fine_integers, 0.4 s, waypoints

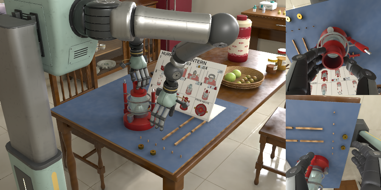R 363 -248 168, -2 18 -98, -99 -10 0, 98, tips 0 -60 146, 23 56 147, 0 56 147, -23 56 147. L 471 -8 231, 0 -2 -100, 27 96 -2, 51, tips 0 33 145, 23 -27 146, 0 -35 147, -23 -26 146. Base. Camera -575 -951 863, 68 59 -44, 65 -76 -3
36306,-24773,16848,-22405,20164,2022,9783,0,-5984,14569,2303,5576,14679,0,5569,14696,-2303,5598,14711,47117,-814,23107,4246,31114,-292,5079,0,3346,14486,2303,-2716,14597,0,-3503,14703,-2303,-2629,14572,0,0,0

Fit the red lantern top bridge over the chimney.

31105,-23290,9348,-26558,16533,286,7117,0,-4900,14476,2303,3744,14676,0,3787,14694,-2303,3861,14704,48851,-1308,26107,2336,31293,-289,8031,0,4942,14491,2303,-4691,14656,0,-4996,14660,-2303,-4681,14632,9,16,1
